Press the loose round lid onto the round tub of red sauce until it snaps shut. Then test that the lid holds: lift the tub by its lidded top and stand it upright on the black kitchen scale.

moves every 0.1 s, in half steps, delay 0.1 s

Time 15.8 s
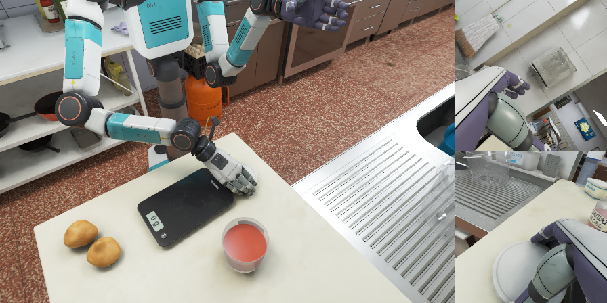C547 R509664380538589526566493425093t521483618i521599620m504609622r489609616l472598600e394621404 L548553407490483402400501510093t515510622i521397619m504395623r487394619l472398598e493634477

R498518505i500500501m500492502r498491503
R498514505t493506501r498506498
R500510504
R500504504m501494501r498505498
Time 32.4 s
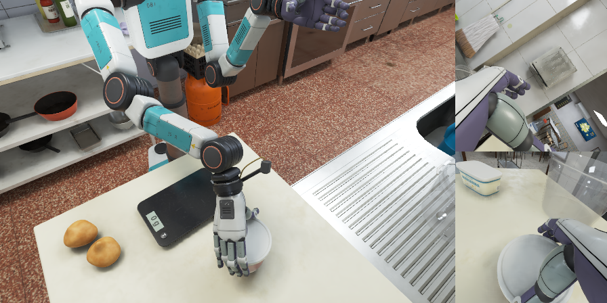C547 R513649319541591495476505403093t515473613i521619609m504621613r488619610l470617585e435602399 L549553407491483402400501509093t515510622i521397619m504395623r487394619l472398598e493634477

Rt500498499i500493504m500489506r500497502l500491507
R502502501t499499499i500497501m500499500r500497501l500493506 L499500502
Rt499505501i499497501r500498501
Rt499508504i499496502m500501499r500499500l500497502 L501498503
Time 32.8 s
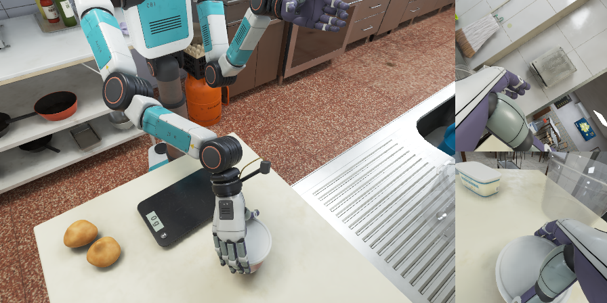C547 R512648318541591495476505403093t516474614i522612614m504612619r488613615l471606596e435602398 L548553406490483402400501510093t515510622i521397619m504395623r487394619l472398598e493634477

R499502502t499510505m500497501r500501500
Rt499507503i500493503m500495502r500499500l500498502
Rt500510503i500490504m500494503r500498501l500497502
R499500502t500512503i499489505m500493503r500497501l500496502
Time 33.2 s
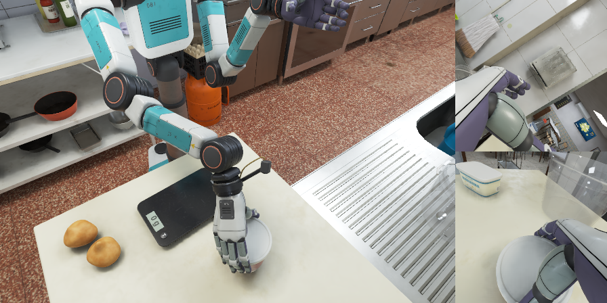C547 R513648318541591495476505403093t515480618i522611615m504611619r487614615l471603597e435602399 L548553407491483402400501510093t515510622i521397619m504395623r487394619l472398598e493634477

R499494502t500514503i499488505m500493503
R499488502t500515503m500493502
R500476500t501515504i498488504
R500466500t501516504i498487504m501492502l501499501
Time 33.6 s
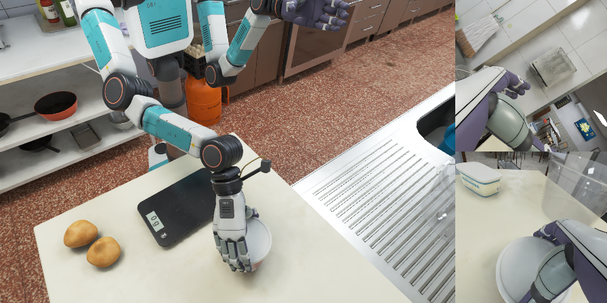C547 R512648319540591495476505403093t515482618i522610616m504610621r487611616l471600599e435602398 L549553406491483402400501509093t515510622i521397619m504395623r487394619l472398598e493634477

R500460500t500517504m501491502l501503498
R499462502
R498468499t498519504i498487504l500499500
R500476500t499520504i498486504m501490502r501499501l500499501
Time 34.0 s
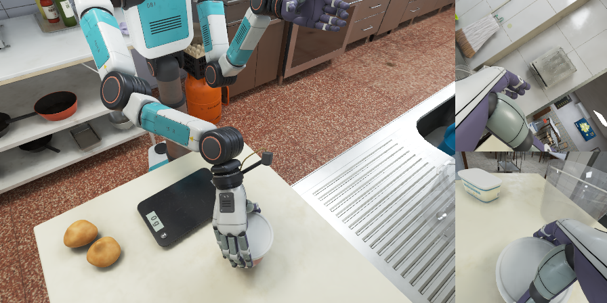C547 R513641319541591495476505403093t516483619i522609617m503609621r487611616l472602598e434601397 L549553406491483402400501509093t515510622i521397619m504395623r487394619l472398598e493634477

R499484502t499521504r501498501
Rt499523504i498485504m502489502r501497501l500502499
R499496502t499524504r501496502l500499500 L499500502
R502496501 L502500501
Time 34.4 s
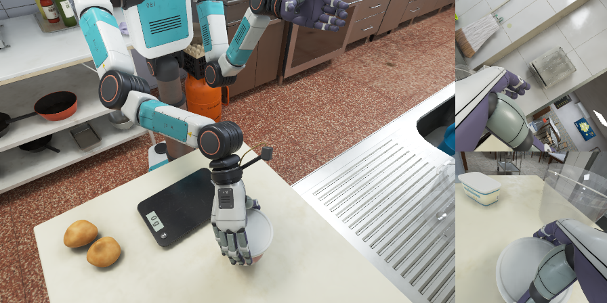C547 R512638319541591495476505403093t516483619i522608617m503609621r487611616l471602598e433600397 L548553406490483402400501510093t515510622i521397619m504395623r487394619l472398598e493634477

Rt498524504r501497501l501500500
Rm502489502r501495502l500503499
hold
R496496500r501496501l500499500
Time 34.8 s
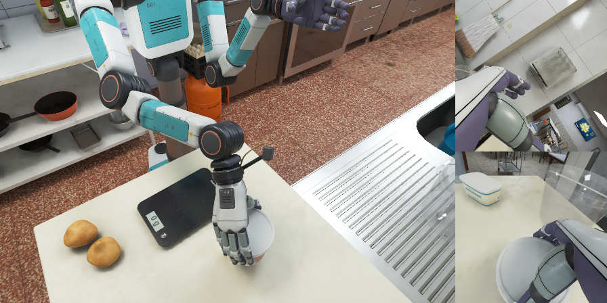C547 R513638319541591495476505403093t516483619i522608617m503609621r487611616l472603598e434600397 L549553406491483402400501509093t515510622i521397619m504395623r487394619l472398598e493634477

R490496507
R482494516
R472492529t498523504m502488502r501498501l500502499e454526495
R460490539500502500500e441532495
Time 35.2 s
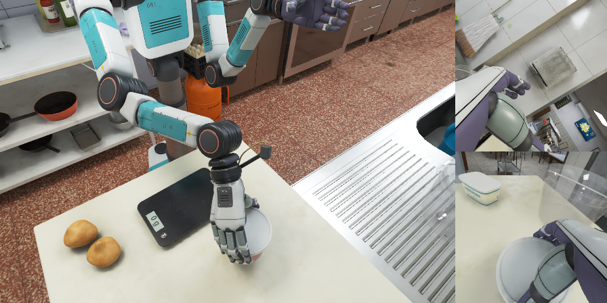C547 R511638320541591495476505403093t516483619i522608617m503609621r487610616l472601598e431602397 L549553406491483402400501509093t515510622i521397619m504395623r487394619l472398598e493634477

R452490549
R443490558500502500500
R436492565499504502500
R432494568
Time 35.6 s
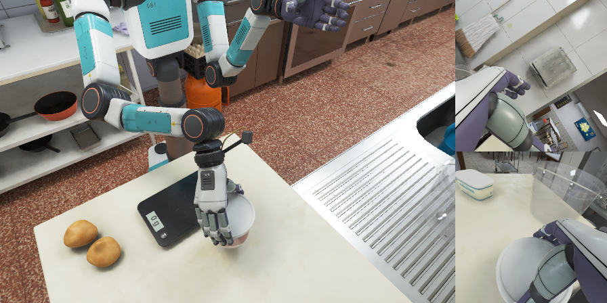C547 R499636332541591493474504403093t516483619i522608617m503609621r487611616l472603597e412612398 L548553406490483402400501510093t515510622i521397619m504395623r487394619l472398598e493634477

R434496564500502500500t498523504i497487504r501496502e422528513
R437498562500502500500e428520514
R443498558500502500500e436518515
R448500551500502500500m503488502r501494502e444514517
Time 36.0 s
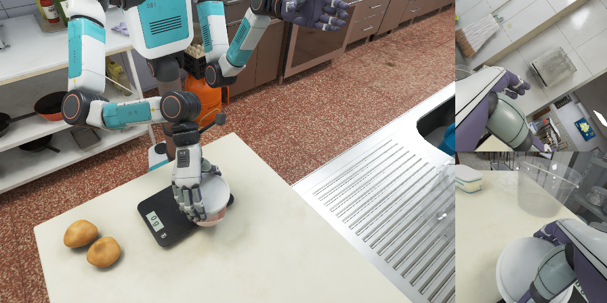C547 R485636346540591491472503404093t515483619i521609617m503609621r487611616l472603597e397618401 L548553406490483402400501510093t515510622i521397619m504395623r487394619l472398598e493634477

R456506544e453512516
R465510535e460510515
R475518526e470508513
R485522515t497522504r501497501e482506511
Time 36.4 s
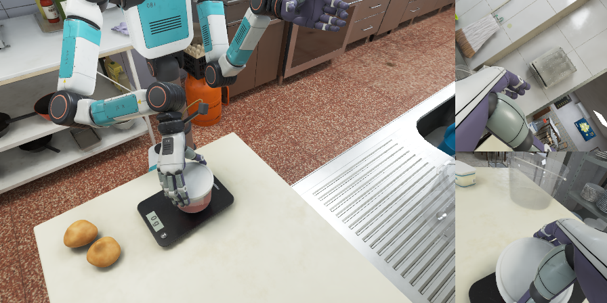C547 R477638354541591491472503404093t516483619i521609617m504609621r487610616l472603597e389620404 L548553406490483402400501510093t515510622i521397619m504395623r487394619l472398598e493634477

R492520507e490506507
R497514503e497504503
R500508500e499502502
R500504500e501500503
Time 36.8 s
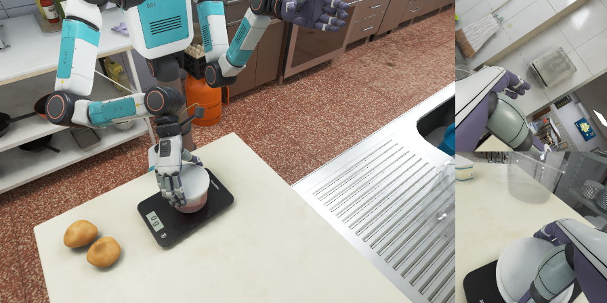C547 R475643355540591491472503404093t515483619i521609617m504609621r487610616l472603597e386621406 L548553406491483402400501510093t515510622i521397619m504395623r487394619l472398598e493634477

Re502500501
hold
hold
R499500502
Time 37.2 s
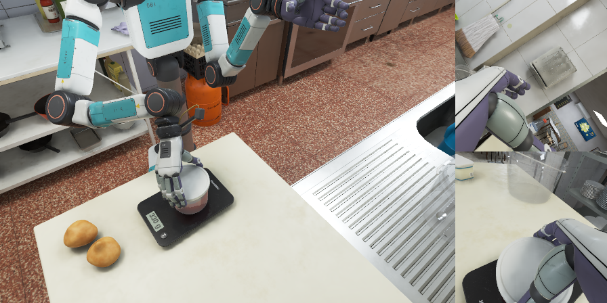C547 R475643355540591491472503404093t515482619i521609617m504609621r487610616l472603597e386621406 L548553406491483402400501510093t515510622i521397619m504395623r487394619l472398598e493634477

hold
R501504503t498511503i499494502m501494501r501498501
R500502500t500499500i499500500m500499500r499500500
Ri500501500m500501500r500501500l500501500
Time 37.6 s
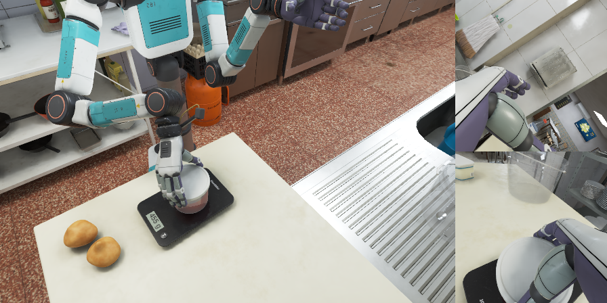C547 R476643356540591491472503404093t515482619i521609616m504609621r487611616l472603597e386621406 L548553407491483402400501509093t515510622i521397619m504395623r487394619l472398598e493634477

Rt500500499m500501500r500501499l500501499
Rt499500499i500500499m500501499l500502499
R500502500t496500499i500501499m500501499r500501499
Rt499496497i499506495m500505496r500505497l500505496
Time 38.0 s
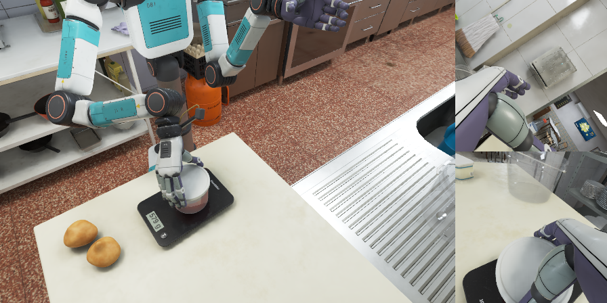C547 R475643356540591491472503404093t516480617i522611616m504611620r487612615l472605596e386621406 L548553406490483402400501510093t515510622i521397619m504395623r487394619l472398598e493634477

Rt499493496i499509493m500508494r500508495l501505496 L501500503
Rt498491492i500509492m500510492r501509494l500508493
Rt501492492i500507494m500509493r501510492l498510490
Rt505494494m500506495
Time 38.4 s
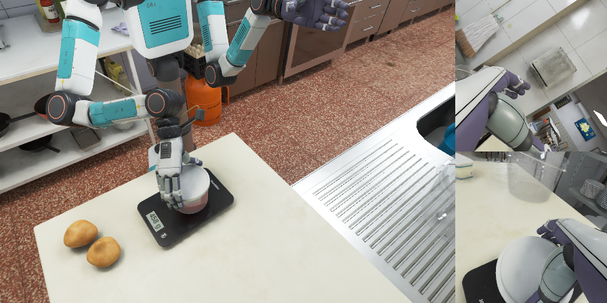C547 R475644356540591491471503404093t510474614i521620609m504619614r487620610l472611592e386622406 L549553407491483402400501510093t515510622i521397619m504395623r487394619l472398598e493634477

Rt508497497
Rt504500499r499500500
Rt501501500r500499501
R499488502r500499501
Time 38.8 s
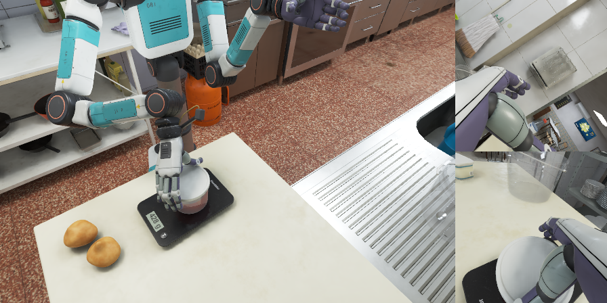C547 R475644356540591491472503404093t515469609i521624605m504625609r487626605l470619584e386622406 L549553407491483402400501510093t515510622i521397619m504395623r487394619l472398598e493634477

R499470502
R498448505498500499500
R492428512498500495500
R484424521497500492500e489482486
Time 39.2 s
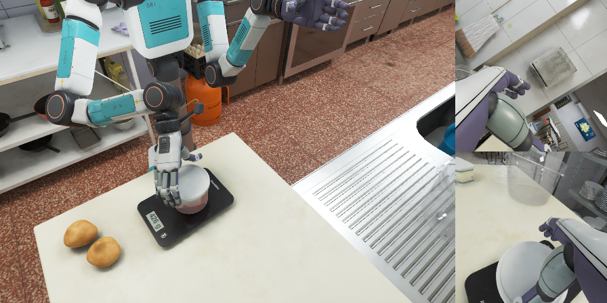C547 R475636356541591490472503404093t514470609i521624605m504625609r488625606l470619584e387620404 L549553407491483402400501509093t515510622i521397619m504395623r487394619l472398598e493634477

R477432531497500492500e478484490
R473442536499500493500
R476452533499500493500
R488470523 L502500501
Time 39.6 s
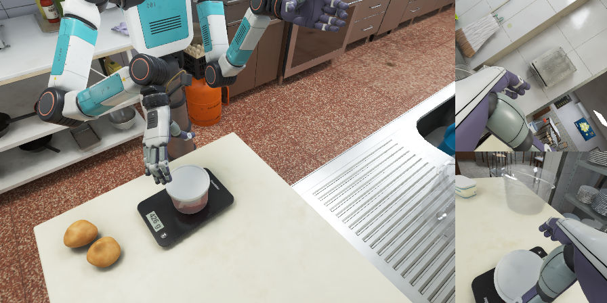C547 R470621363547588488471503404093t514470609i521624605m504625609r488625606l470619584e382617404 L548553407490483402400501510093t515510622i521397619m504395623r487394619l472398598e493634477

hold
hold
hold
hold
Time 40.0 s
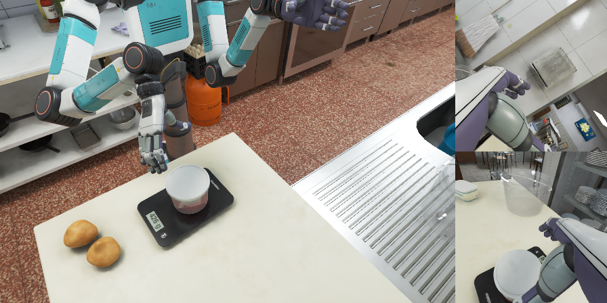C547 R469619365547587488472503404093t514470609i521624605m504625609r488625606l470619584e382617403 L548553407491483402400501509093t515510622i521397619m504395623r487394619l472398598e493634477

hold
L498498499
hold
hold
hold
